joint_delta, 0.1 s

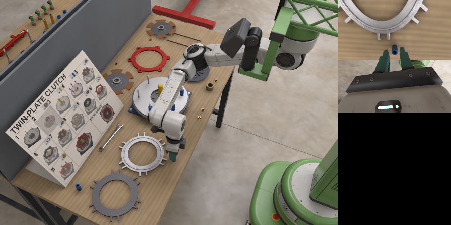R joints 3 67 -96 93 -113 86 81, 629 347 51, -1 0 -100, 19 -98 0, 30. Torso joints 498. Base. Camera 350 1010 1250, 26 -56 -79, -91 -42 0

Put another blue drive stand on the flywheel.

R499489490487489486494500 B500500500
